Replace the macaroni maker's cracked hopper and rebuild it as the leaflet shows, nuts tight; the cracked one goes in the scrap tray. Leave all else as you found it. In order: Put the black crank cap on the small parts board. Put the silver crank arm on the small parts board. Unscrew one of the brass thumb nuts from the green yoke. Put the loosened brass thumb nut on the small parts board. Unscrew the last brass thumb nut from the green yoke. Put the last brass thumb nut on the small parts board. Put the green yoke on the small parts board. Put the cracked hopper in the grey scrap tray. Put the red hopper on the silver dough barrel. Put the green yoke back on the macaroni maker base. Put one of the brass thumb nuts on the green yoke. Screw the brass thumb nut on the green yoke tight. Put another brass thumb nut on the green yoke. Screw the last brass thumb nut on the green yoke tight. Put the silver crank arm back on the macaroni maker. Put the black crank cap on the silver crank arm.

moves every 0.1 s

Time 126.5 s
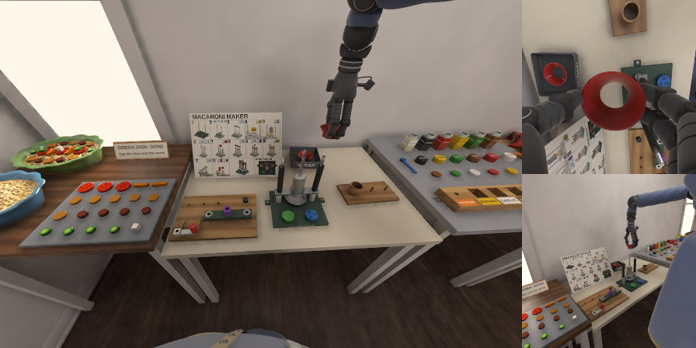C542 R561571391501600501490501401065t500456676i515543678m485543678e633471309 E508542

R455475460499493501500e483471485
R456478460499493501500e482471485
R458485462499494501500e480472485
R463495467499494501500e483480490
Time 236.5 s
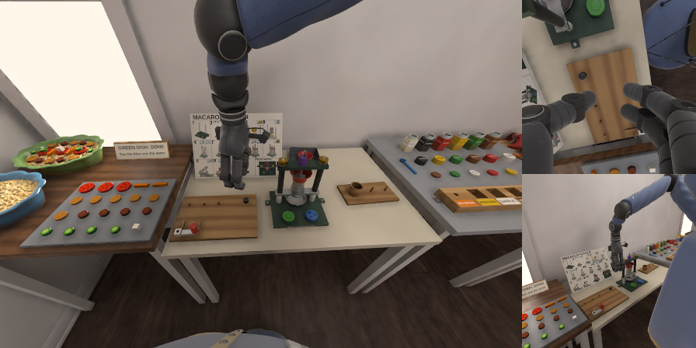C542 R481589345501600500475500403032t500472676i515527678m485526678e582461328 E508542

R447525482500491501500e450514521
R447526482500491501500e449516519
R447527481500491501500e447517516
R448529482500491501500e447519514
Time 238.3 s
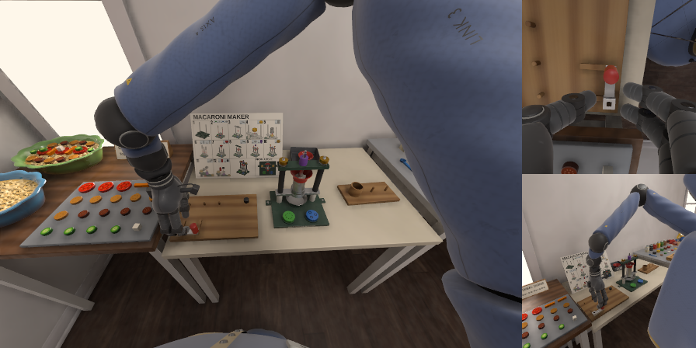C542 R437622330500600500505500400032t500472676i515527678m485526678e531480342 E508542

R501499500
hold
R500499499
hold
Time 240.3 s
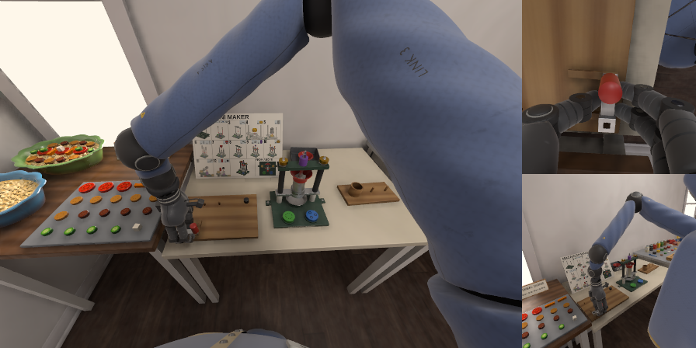C542 R436637330500600500506500400014t500481677i515517678m485518678e526490347 E508542

Rt500524488i500483492m500483492
Ri500482492m500482492
hold
Rt500522490m500482493
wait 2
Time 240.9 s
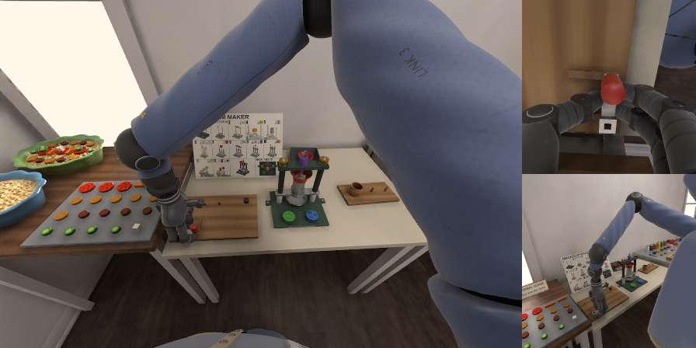C542 R436637330500600500506500400012t500483676i515517678m485517678e526490347 E508542

R500491499
R501481499501501500500
R509469501500508500500e518481493
R519460503500515500500
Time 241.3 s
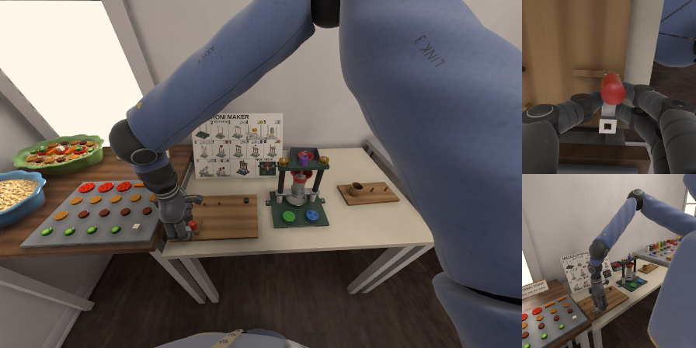C542 R438630330500600500501500400012t500483676i515517678m485517678e530485345 E508542

R531454508500520500500
R540453510500523500500
R545455511499525500500e559478492
R548457512499525500500e560479488
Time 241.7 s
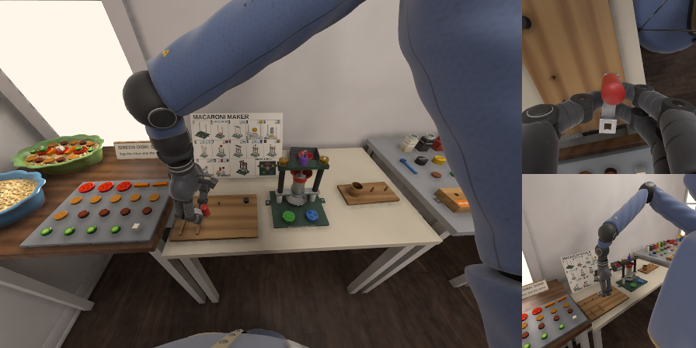C542 R453611334499600501469500405012t500483676i515517678m485517678e552475342 E508542

R550460512499524499500e561482486
R551461512499524499500e560485484
R551463513500525499500e559486482
R552464514500525499500e558487479
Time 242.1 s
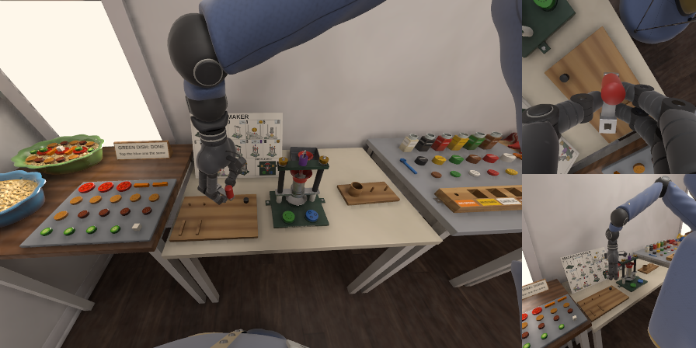C542 R475594340499600501437500422012t500483676i515517678m485517678e578467334 E508542

R553466513499524499500e557490477
R554467514499524499500e556492474
R554469514499525499500e554494473
R555470514500525499500e552496472
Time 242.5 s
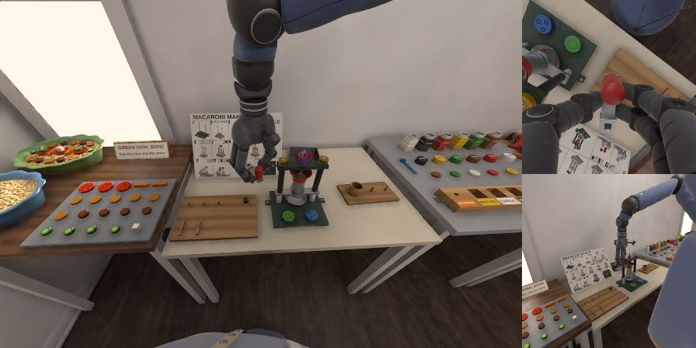C542 R498580346499600500414499450012t500483676i515517678m485517678e603463323 E508542

R557473515500524499500e550498471
R557477515500524499500e547501471
R553485514499522499500e536495469
R545495512499519499500e525491471
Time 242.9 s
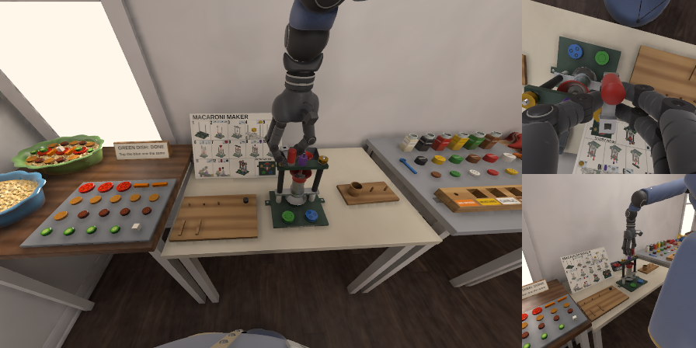C542 R522571352498600500402499482012t500483676i515517678m485517678e622462310 E508542

R529504507500514498500e515497484
R514510503501509498500e509505498
R504509501500505499500e504506503
hold
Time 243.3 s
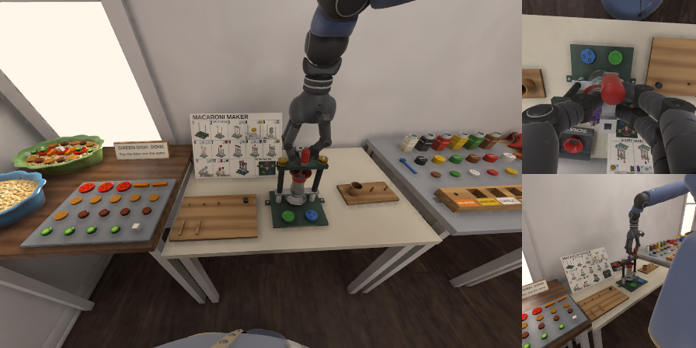C542 R531574354500600500400500497012t500483676i515517678m485517678e627462306 E508542

hold
hold
hold
hold
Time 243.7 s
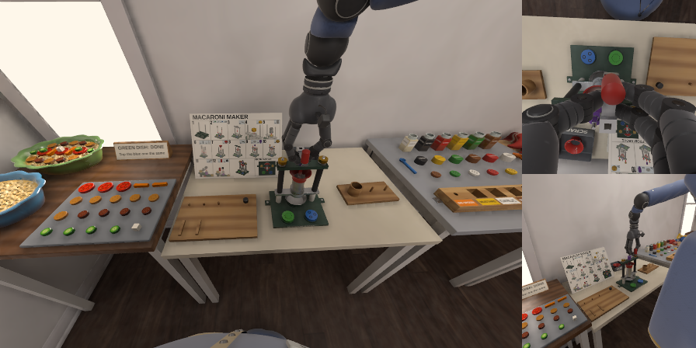C542 R531574354500600500400500497012t500483676i515517678m485517678e627462306 E508542

R498499500
R497498499
hold
hold
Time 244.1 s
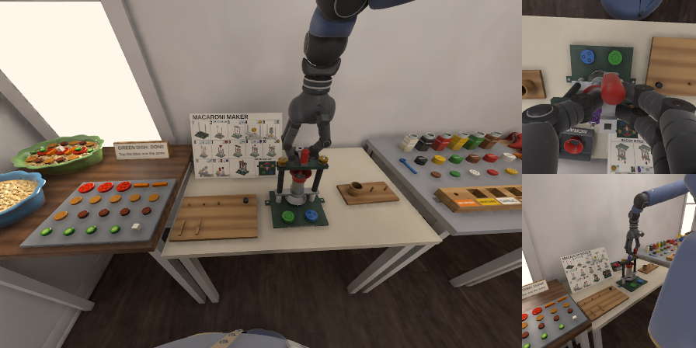C542 R530574354500600500400500497012t500483676i515517678m485517678e626462306 E508542

R499499499
hold
R501499501
R502499503
R503499503500499501500
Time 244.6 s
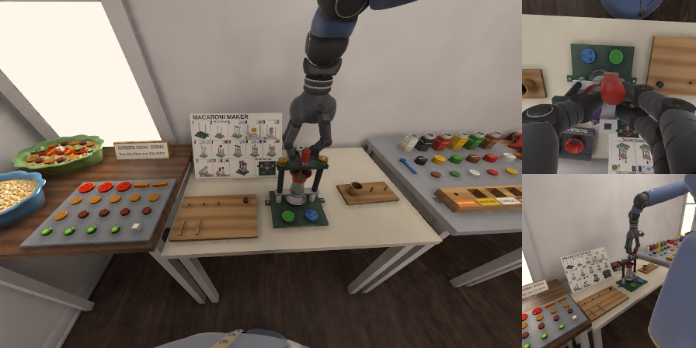C542 R531574355500600500400500497012t500483676i515517678m485517678e627462306 E508542

R503499503
R503499503
R502499503501500501500
R502499504
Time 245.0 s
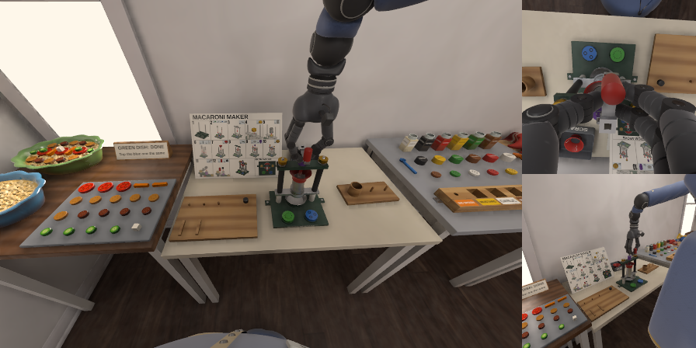C542 R533575357498600500400498496012t500483676i515517678m485517678e629464305 E508542

R503499503
R503499503500500501500
R502499503t500521491i500481492m500481492
R503499503
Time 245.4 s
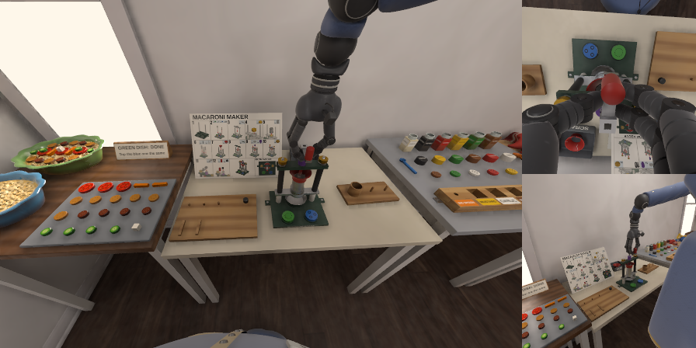C542 R535575358497600500400497496012t500483676i515517678m485517678e631465305 E508542

R502499503500499500500
R502500503
R501503502
R500504500
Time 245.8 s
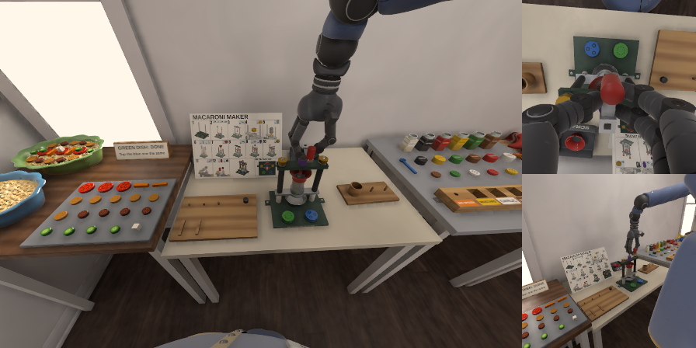C542 R536576360496600500400496496012t500482676i515517678m485517678e632466305 E508542

R499505499
R499505499
R499505499500500501500
R498504499
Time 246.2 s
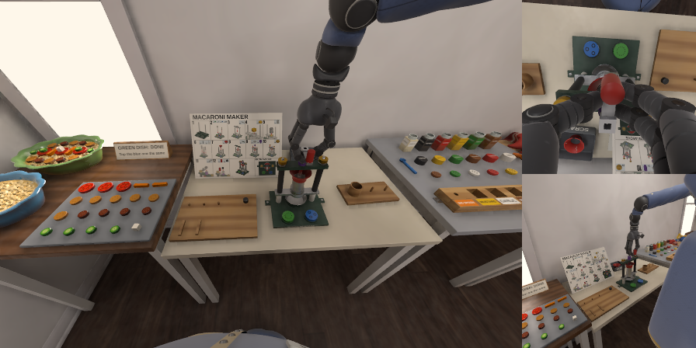C542 R536579360496600500400496496012t500482676i515517678m485517678e633468306 E508542

R499504499
R499504499e500501501
R499504499
R498504499
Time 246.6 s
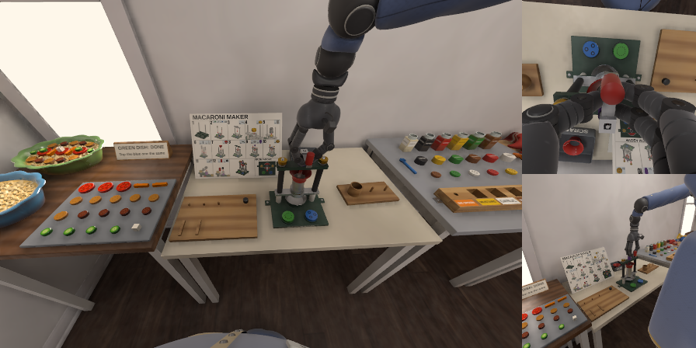C542 R536581360496600500400496496012t500482676i515517678m485517678e633468307 E508542

R498504499
R499504499
R499503499
hold
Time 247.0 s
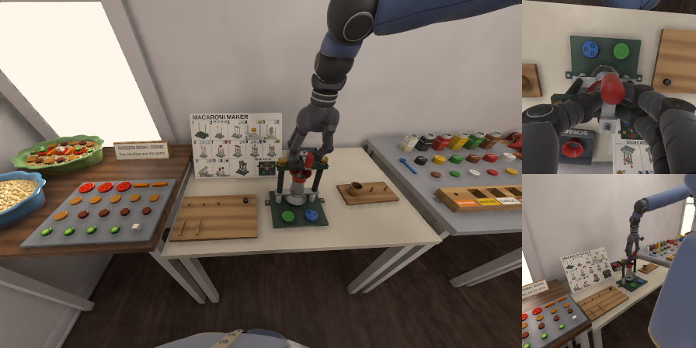C542 R536583360496600500400496496012t500482676i515517678m485517678e633469308 E508542

hold
Rt500518492i500484493m500484493
Rt500508498i500493498m500493498
Rt500499500i500501500m500501500
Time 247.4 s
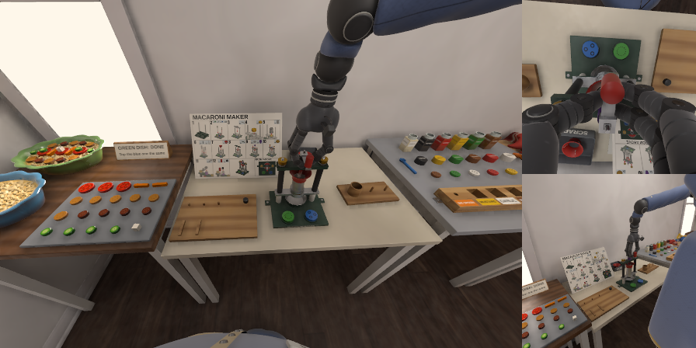C542 R536583360496600500400496496013t500482676i515517678m485517678e633469308 E508542

Rt500498500i500502500m500502500
Rt500497500i500503500m500503500
Rt500497500i500504500m500504500
Rt500493500i500507500m500507500
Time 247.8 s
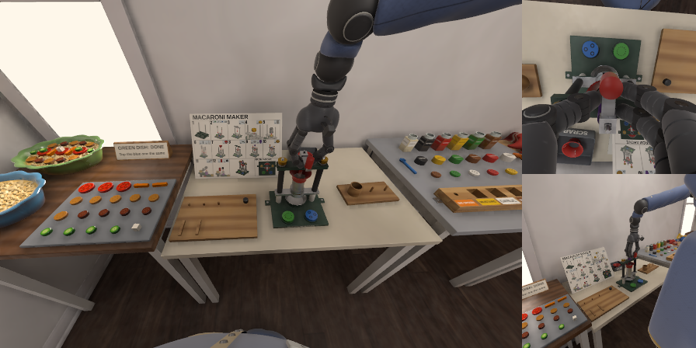C542 R536583360496600500400496496020t500478677i515521678m485521678e633469308 E508542

hold
Rm500505500
Rt500498500
R499498499
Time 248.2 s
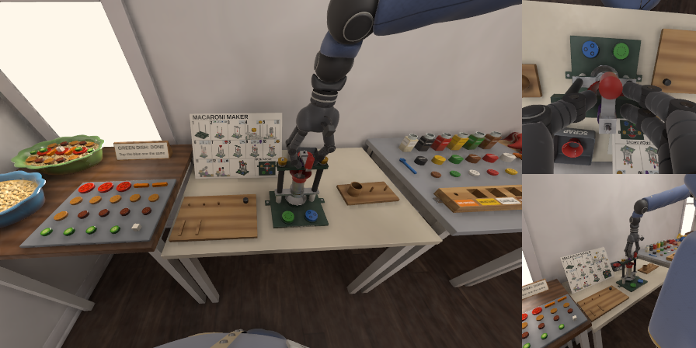C542 R536583360496600500400496496031t500473676i515526678m485526678e633469308 E508542

R499492499
R499483499
R498469499
R498458499t500498500i500502500m500502500e496481483
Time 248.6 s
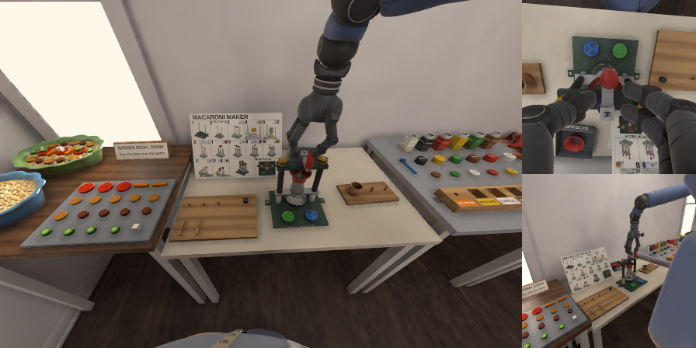C542 R536574360495600500400495496031t500472677i515526678m485526678e633467305 E508542

R491456500500500499500
R481463501t500498500i500502500
R466479503500500499500
R454494505500500499500e464492520
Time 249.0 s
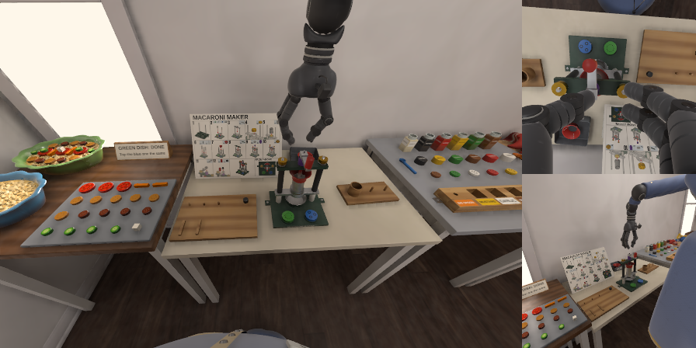C542 R526561361496600500400496496035t500470677i515528678m485528678e625459304 E508542

R447511505e459498528
R446522505e459505534
R449532504500500500500e461512537
R452538504e462517537
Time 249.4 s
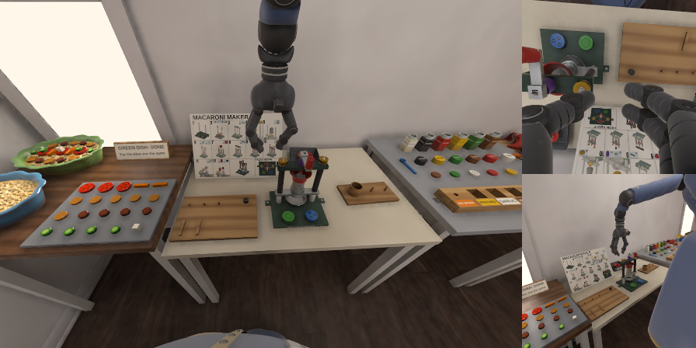C542 R504572363498600499400498496036t500470677i515528678m485528678e606459317 E508542

R457543503501500500500
R460546503501500500500
R464550502
R468553502500500500500e469530532
